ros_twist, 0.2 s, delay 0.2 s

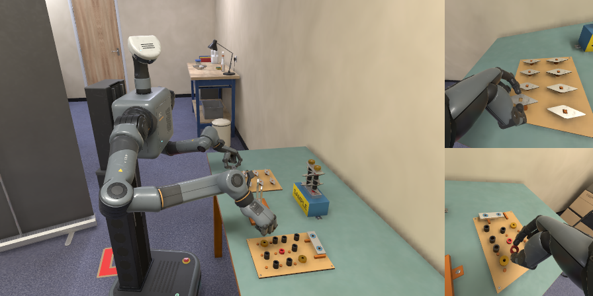R 556 -344 99, 14 28 -95, 79 -61 -6, 7, tips 17 28 123, 25 60 124, 6 45 66, -13 42 59. L 418 172 59, 19 -29 -94, -70 -71 7, 11, tips 17 -27 108, 25 -64 109, 6 -45 64, -14 -43 57. Base. Camera 478 -1142 754, -8 91 -40, 100 9 0

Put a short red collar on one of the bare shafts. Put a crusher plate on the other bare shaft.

right_twist: {linear: {x: 0.001, y: 0.182, z: 0.076}, angular: {x: 0.01, y: 0.02, z: 0.72}}
right_gripper: {position: 0.000}
right_thumb: {thumb_x: 0.000, thumb_y: 0.000, thumb_z: 0.000}
right_index: {index_x: 0.000, index_y: -0.004, index_z: -0.002}
right_middle: {middle_x: 0.000, middle_y: 0.000, middle_z: -0.007}
right_ring: {ring_x: 0.000, ring_y: -0.001, ring_z: -0.005}
left_twist: {linear: {x: 0.000, y: 0.000, z: 0.000}, angular: {x: 0.00, y: 0.00, z: 0.00}}
left_gripper: {position: 0.000}
left_thumb: {thumb_x: 0.000, thumb_y: 0.000, thumb_z: 0.000}
left_index: {index_x: 0.000, index_y: 0.000, index_z: 0.000}
left_middle: {middle_x: 0.000, middle_y: 0.000, middle_z: 0.000}
left_ring: {ring_x: 0.000, ring_y: 0.000, ring_z: 0.000}
cmd_vel: {linear: {x: 0.000, y: 0.000}, angular: {z: 0.00}}
